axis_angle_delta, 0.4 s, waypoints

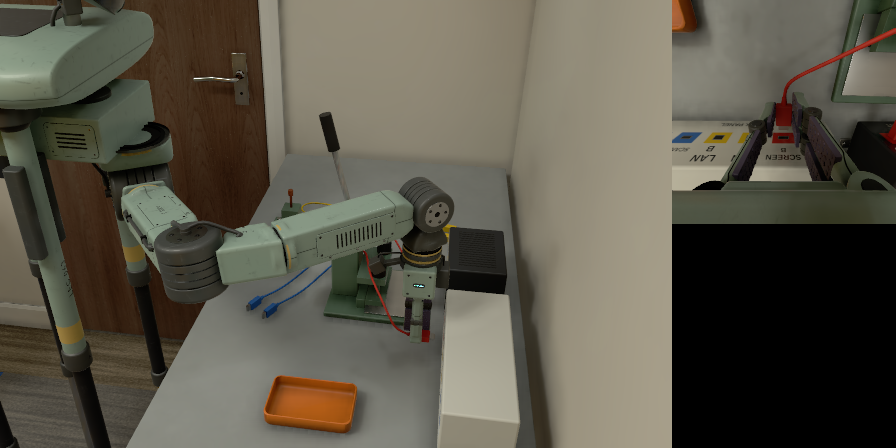R 757 -111 66, 0 0 -100, -1 100 0, 20. Base. Camera 782 -1019 815, -15 84 -51, 98 18 -1

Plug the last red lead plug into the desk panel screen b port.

position: 0.2 -0.1 0.1; rotation: -0.30 -0.76 -0.58 0.1; gripper: 0.0
base: 0.0 0.0 0.0
